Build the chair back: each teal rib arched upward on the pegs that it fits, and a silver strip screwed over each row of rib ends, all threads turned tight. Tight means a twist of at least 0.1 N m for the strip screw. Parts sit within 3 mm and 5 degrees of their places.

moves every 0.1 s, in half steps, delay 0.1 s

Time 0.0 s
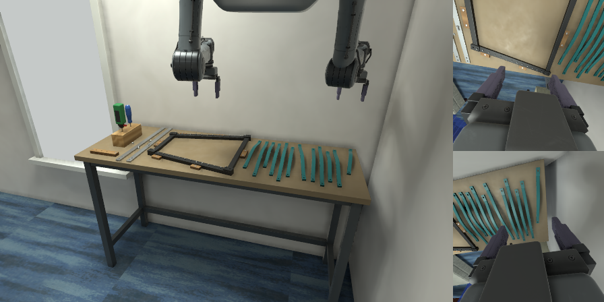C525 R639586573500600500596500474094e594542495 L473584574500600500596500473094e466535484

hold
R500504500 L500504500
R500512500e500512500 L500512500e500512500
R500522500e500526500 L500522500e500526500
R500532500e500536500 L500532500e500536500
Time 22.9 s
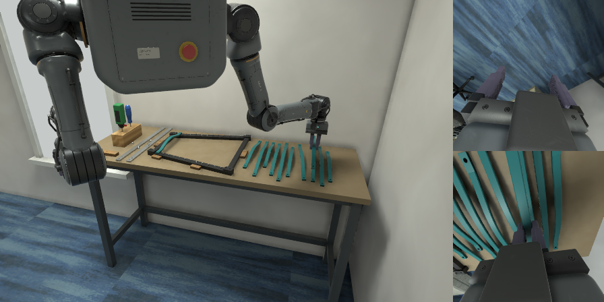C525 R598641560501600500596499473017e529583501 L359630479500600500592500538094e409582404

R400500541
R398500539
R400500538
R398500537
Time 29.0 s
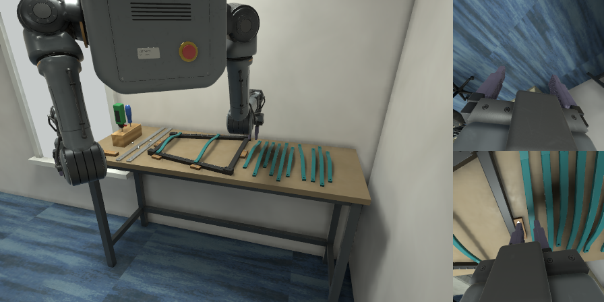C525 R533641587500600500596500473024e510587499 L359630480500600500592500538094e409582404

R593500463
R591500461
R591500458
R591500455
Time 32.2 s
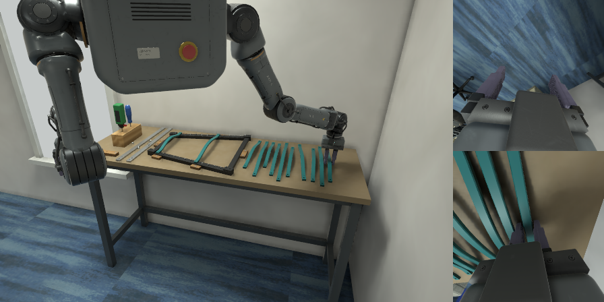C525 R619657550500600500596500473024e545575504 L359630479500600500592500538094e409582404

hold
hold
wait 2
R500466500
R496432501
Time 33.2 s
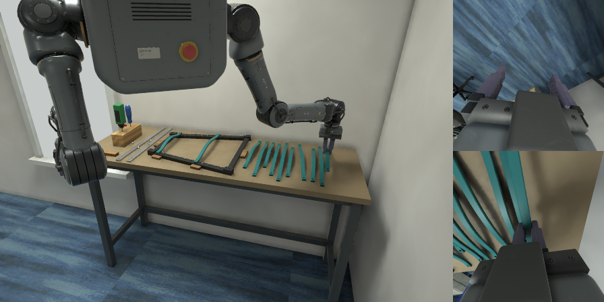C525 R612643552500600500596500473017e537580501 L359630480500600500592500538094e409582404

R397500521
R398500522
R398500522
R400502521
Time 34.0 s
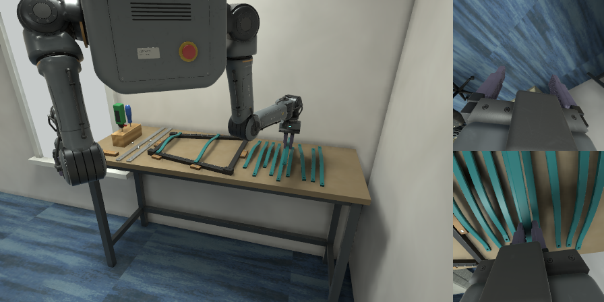C525 R567642561500600500596500473017e512588490 L359630479500600500592500538094e409582404

R400500521
R400500521
R401500522
R401500522
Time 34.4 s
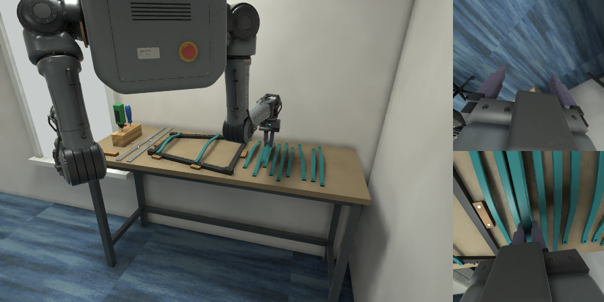C525 R545642566500600500596500473017e507589484 L359630479500600500592500538094e409582404

R400500521
R400500521
R400500521
R401500522
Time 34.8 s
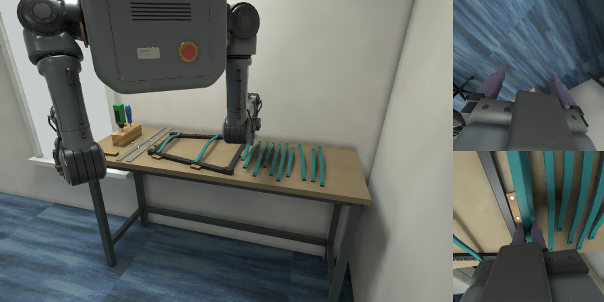C525 R522642571500600500596500473017e506589482 L359630479500600500592500538094e409582404

R401500522
R400498521
R400498521
R400500521
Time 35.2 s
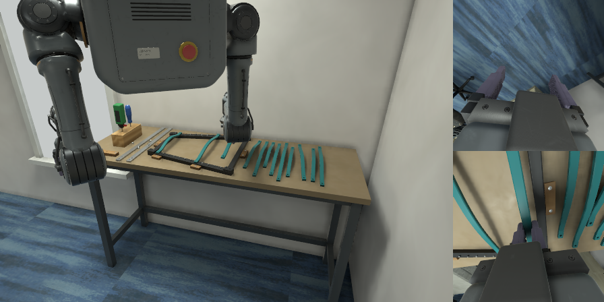C525 R500642576500600500596500473017e506589486 L359630479500600500592500538094e409582404

R401500522
R400498521
R400498521
R400500521
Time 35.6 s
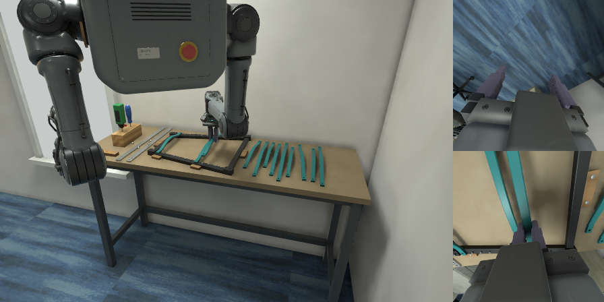C525 R477642581500600500596500473017e502588494 L359630479500600500592500538094e409582404

R398500522
R400498521
R400498521
R400500521
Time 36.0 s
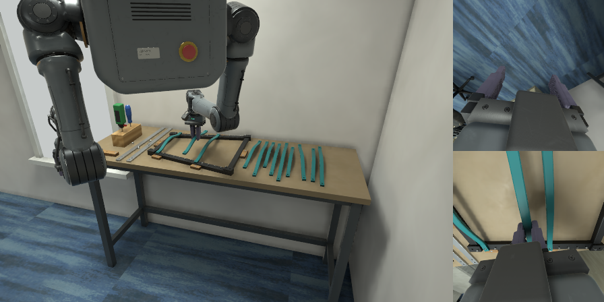C525 R455642586500600500596500473017e493585505 L359630479500600500592500538094e409582404

R407498520
R419498518
R449498511
R477498503
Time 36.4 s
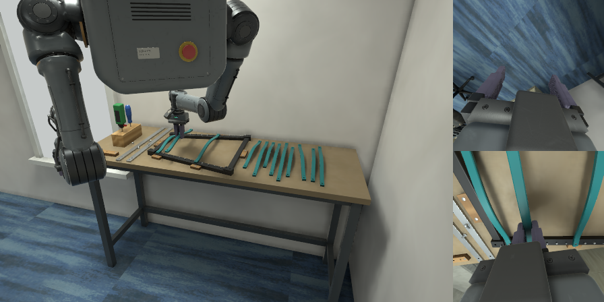C525 R434642591500600500596500473017e481578514 L359630479500600500592500538094e409582404

R494500500
hold
hold
hold
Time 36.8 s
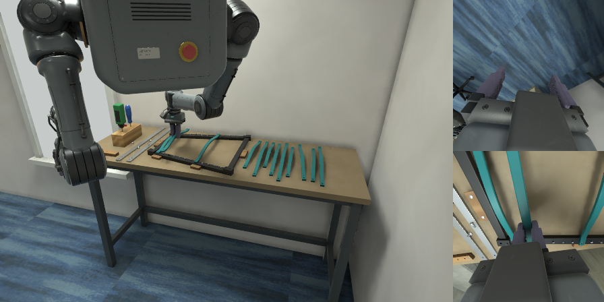C525 R431642591500600500596500473017e479577516 L359630479500600500592500538094e409582404

R510518527
R517534554
R514536554
R510534535
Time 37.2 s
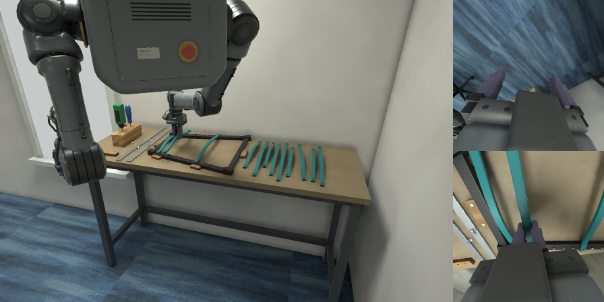C525 R433646597500600499596500473017e477574520 L359630479500600500592500538094e409582404

R504532513
R501524501
R500512500
hold
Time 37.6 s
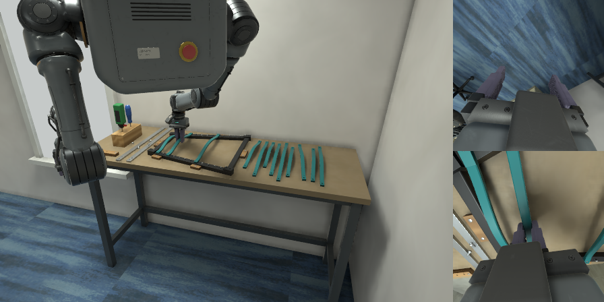C525 R434652601500600500596500473017e475570526 L359630479500600500592500538094e409582404

hold
hold
R501504499500500500510
R501504499500500500507
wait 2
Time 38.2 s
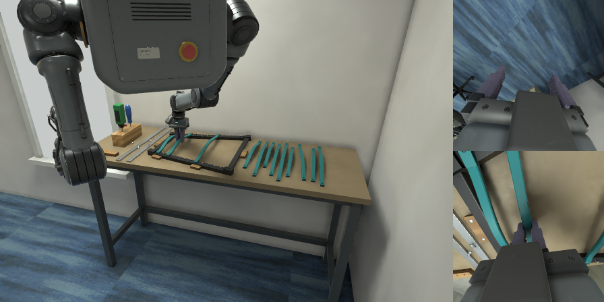C525 R434652602500600500596500473017e475570526 L359630480500600500592500538094e409582404

hold
hold
hold
hold
R504464499
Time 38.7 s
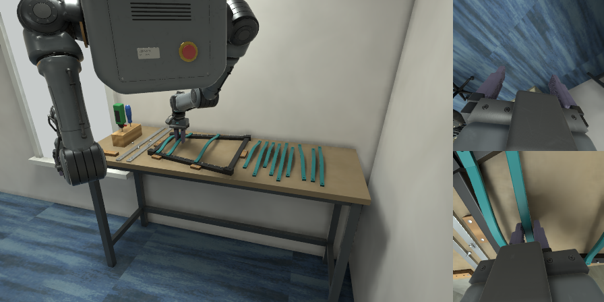C525 R434653602500600500596500473024e475570526 L359630479500600500592500538094e409582404

R516432499
R551446494
R585474489
R605490486
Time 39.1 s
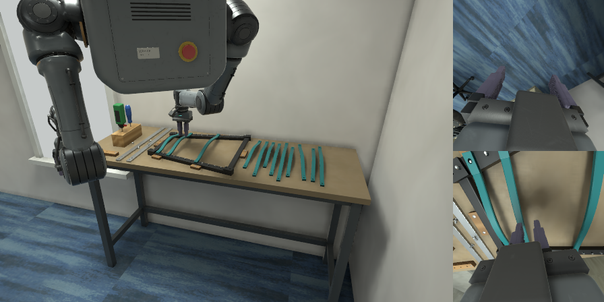C525 R442642601499600500596501473024e480575521 L359630480500600500592500538094e409582404

R608498486
R608502486
R608502486
R606500487
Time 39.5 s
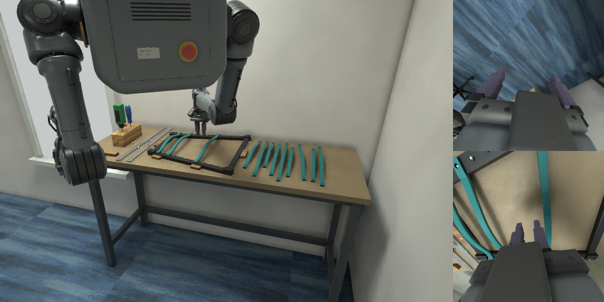C525 R466642597499600500596501473024e492582513 L359630479500600500592500538094e409582404

R606500487
R605500486
R605500486
R606500485
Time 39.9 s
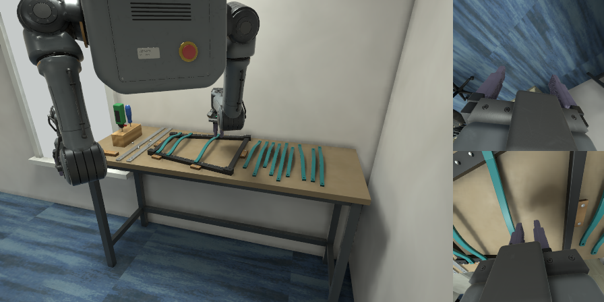C525 R489641594499600500596501473024e501585505 L359630479500600500592500538094e409582404

R605500480500498497500
R603502476
R603502473
R602500469
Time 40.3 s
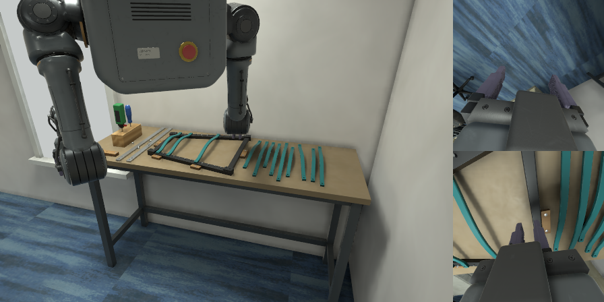C525 R513642589500600500597500474024e506587500 L359630479500600500592500538094e409582404

R599500466
R598500462
R598500459
R596502455
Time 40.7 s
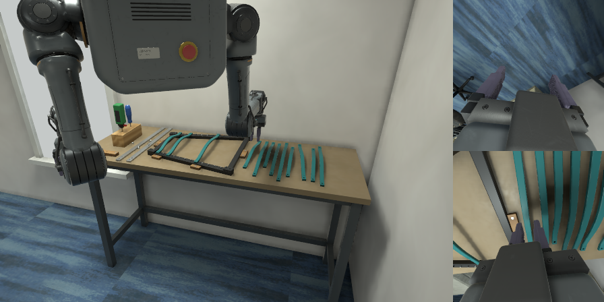C525 R535641581500600500597500474024e509588495 L359630479500600500592500538094e409582404

R595500454
R593500449
R592500445
R591500444
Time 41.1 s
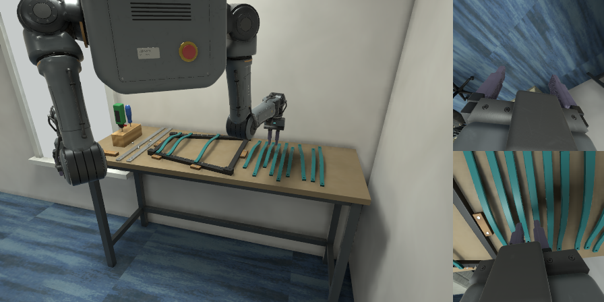C525 R556642570500600501597500474024e510588492 L359630480500600500592500538094e409582404

R589500442
R586500439
R585500438
R585500435
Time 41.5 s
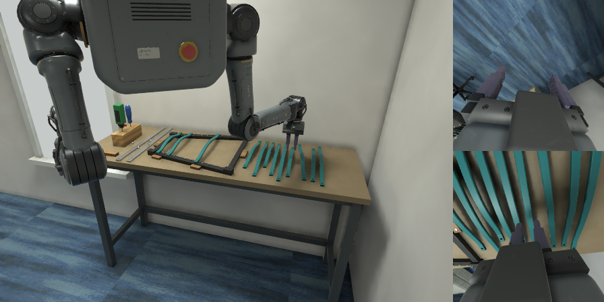C525 R576642557500600500597500474024e513588491 L359630479500600500592500538094e409582404

R582500432
R581500431
R578500431
R569498436
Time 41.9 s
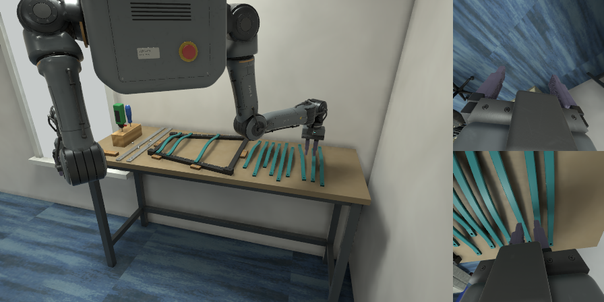C525 R594642541500600501597500474024e518587491 L359630479500600500592500538094e409582404

R557498446
R531500469
R510500490
R499502501500498500500
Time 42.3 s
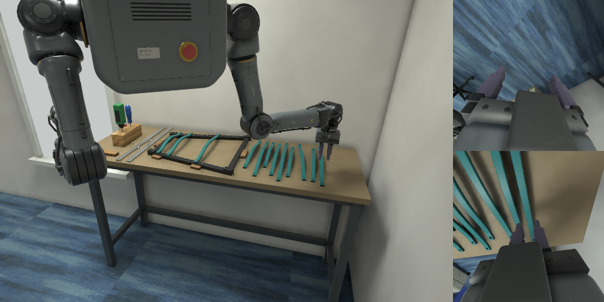C525 R605641532500600501597500474024e523586491 L359630479500600500592500538094e409582404

hold
R500500500
R501500504
R506510525
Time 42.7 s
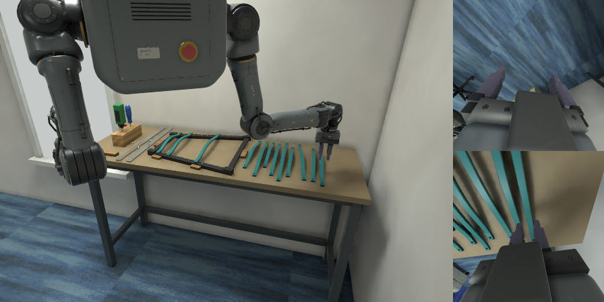C525 R604642532500600501597500475024e523586491 L359630479500600500592500538094e409582404

R513518550
R520522568
R521528575
R517532571
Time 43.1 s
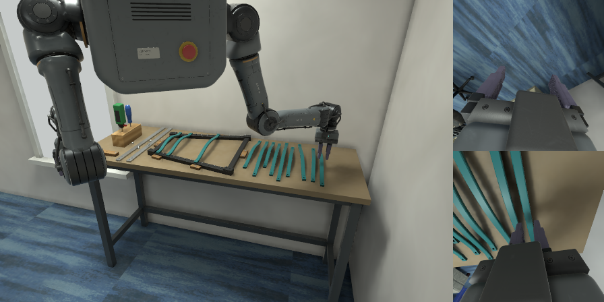C525 R608646544500600500597500475024e530584495 L359630479500600500592500538094e409582404

R514538559
R508542534
R503538511
R499524499
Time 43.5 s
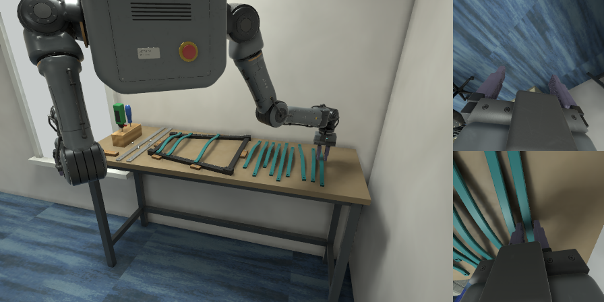C525 R610655554500600500597500475024e538579502 L359630480500600500592500538094e409582404

R500508500
hold
R500500500500500500477
hold
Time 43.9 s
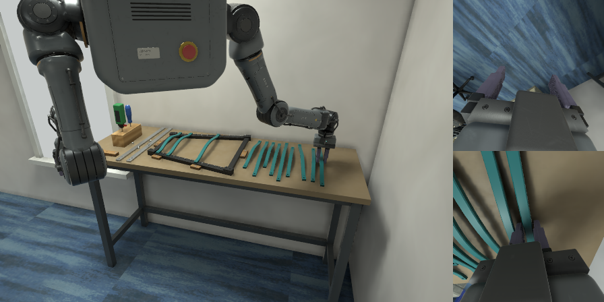C525 R610657554500600500597500475024e539579503 L359630480500600500592500538094e409582404

hold
hold
hold
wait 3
R500464500
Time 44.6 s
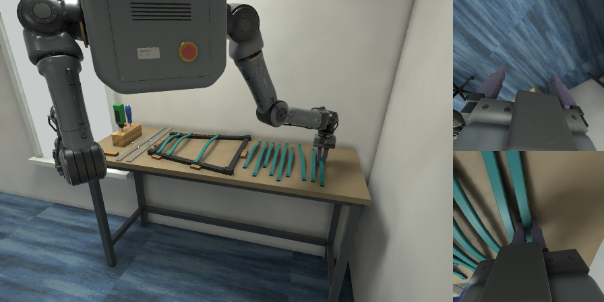C525 R610657554500600500597500475017e539579502 L359630479500600500592500538094e409582404

R496432501
R472428506
R442444510
R415470511
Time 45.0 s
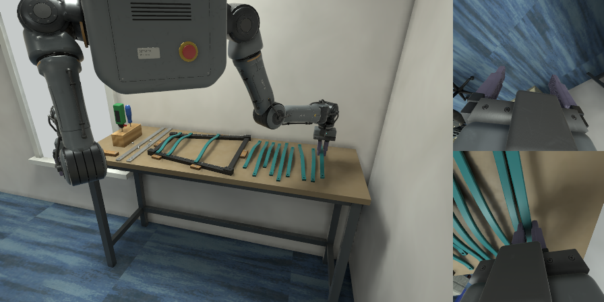C525 R608645554501600501597500475017e534581501 L359630480500600500592500538094e409582404

R402492513
R398500514499502501500
R398500514
R398500514
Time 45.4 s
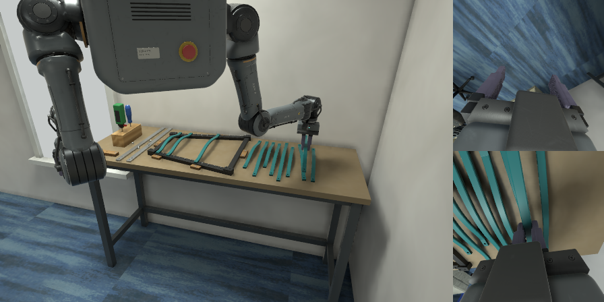C525 R587641557501600500597499474017e521586496 L359630479500600500592500538094e409582404

R398500514
R398500514
R400500513
R401500511
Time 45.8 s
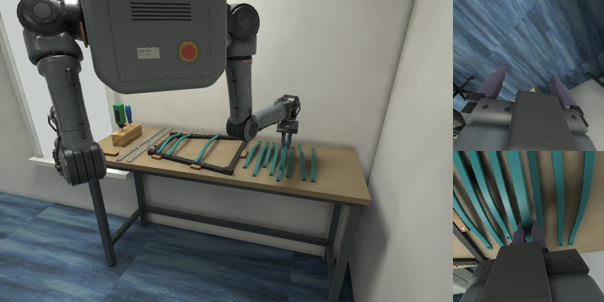C525 R565641561501600500597499474017e510589488 L359630479500600500592500538094e409582404

R400500510
R398500508
R400500507
R400502504
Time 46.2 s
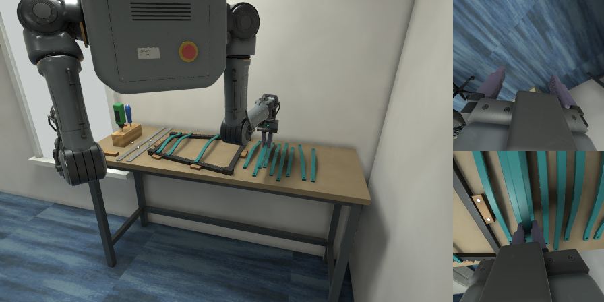C525 R542641563501600500597499474017e505589480 L359630479500600500592500538094e409582404

R400500504500502500500
R398500503
R400500501
R400500498
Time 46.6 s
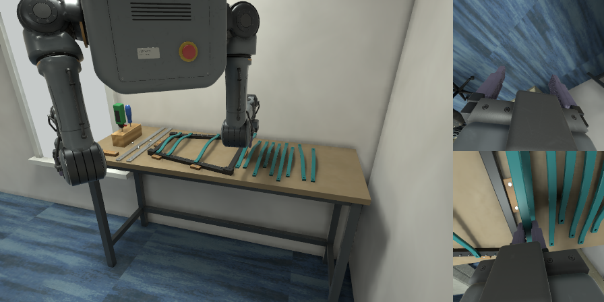C525 R519641564501600500596499473017e505589474 L359630479500600500592500538094e409582404

R401498497500500503500
R408498496
R419500496
R448500496
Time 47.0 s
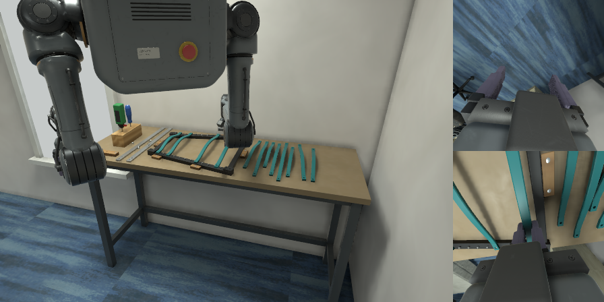C525 R497641563500600500596500473017e507589473 L359630479500600500592500538094e409582404

R476500499
hold
hold
hold
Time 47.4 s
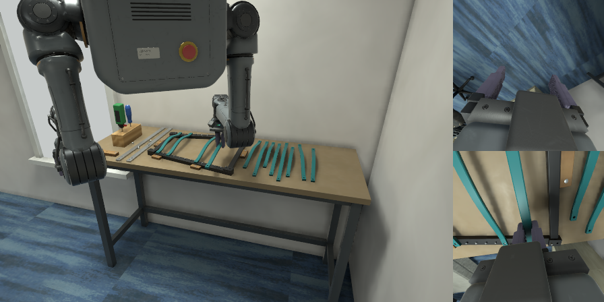C525 R490642563500600500596500473017e508589474 L359630479500600500592500538094e409582404

R510508533
R520518568
R522522588
R521524583
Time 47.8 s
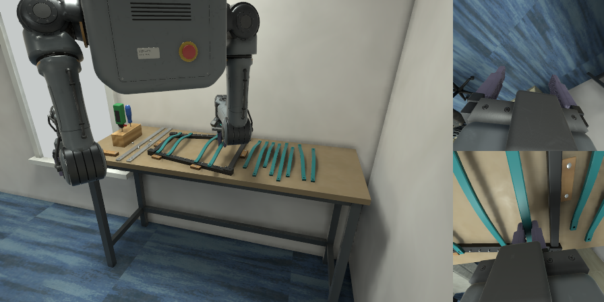C525 R492644573500600499596500473017e505589481 L359630479500600500592500538094e409582404

R517526559
R511526537
R506526517
R501522504
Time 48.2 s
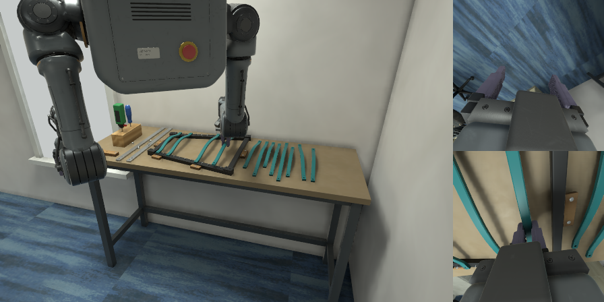C525 R496650584500600500596500473017e503588494 L359630479500600500592500538094e409582404

R501512499
hold
hold
R499502499499500499510
R499502499500500500507
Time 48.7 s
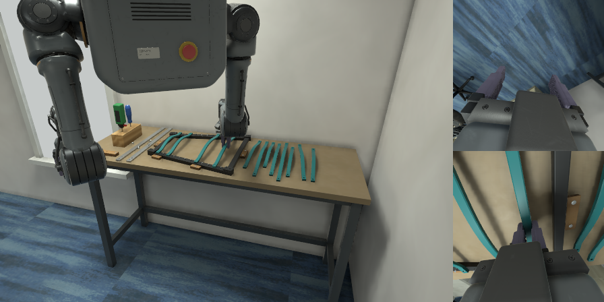C525 R496652585500600500596500473017e503588495 L359630480500600500592500538094e409582404

hold
hold
hold
hold
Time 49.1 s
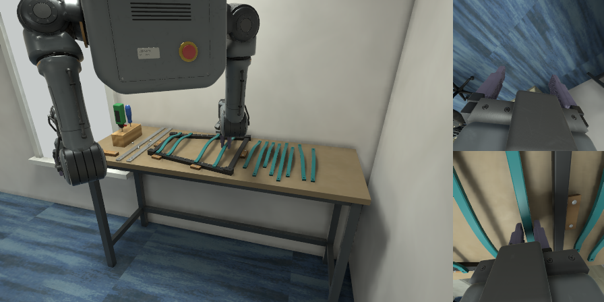C525 R496653584500600500596500473024e503588495 L359630479500600500592500538094e409582404

hold
hold
R506466500
R514434500
R548446497
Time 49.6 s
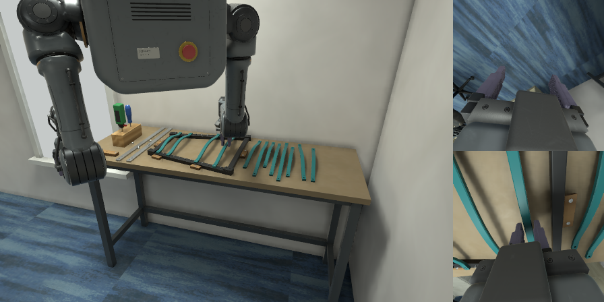C525 R496647585500600501596500473024e503588494 L359630479500600500592500538094e409582404

R582472495
R600490493
R603498493
R603500490
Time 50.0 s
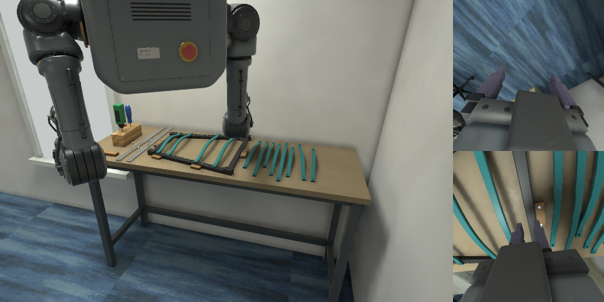C525 R515642583500600500596500473024e506588493 L359630479500600500592500538094e409582404

R602500486499500499500
R602500478
R599500469
R596500461
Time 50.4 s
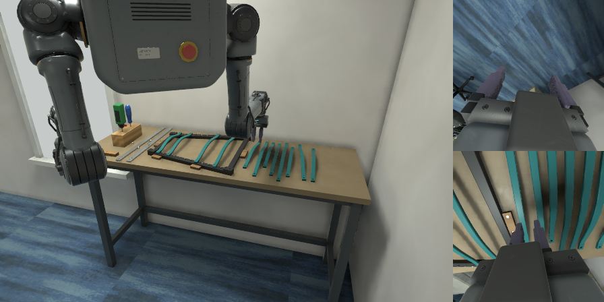C525 R538642579500600500596500473024e508588493 L359630480500600500592500538094e409582404

R592500456
R592500454
R591500449
R589500445
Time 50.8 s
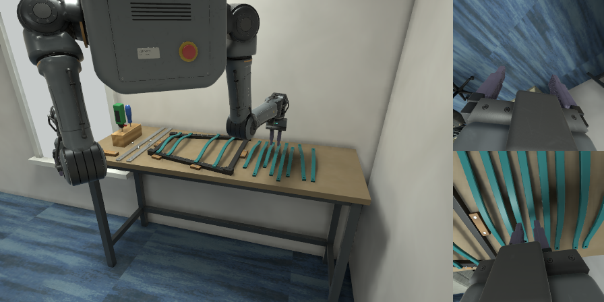C525 R559642569500600500596500473024e511588492 L359630479500600500592500538094e409582404

R586500442
R584500442
R585500441
R584500439
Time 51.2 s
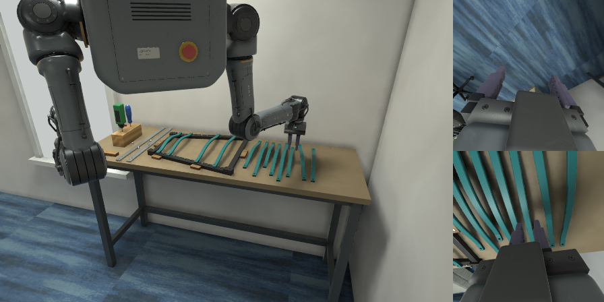C525 R578642556500600500596500473024e514588491 L359630479500600500592500538094e409582404

R581500439
R572500442
R559500452
R533498473
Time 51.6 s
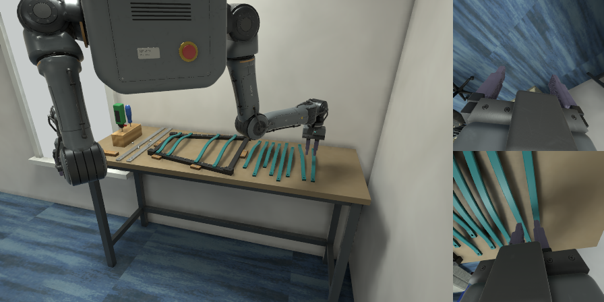C525 R595642542500600500596500473024e519587492 L359630479500600500592500538094e409582404

R509500492
hold
hold
R507514527
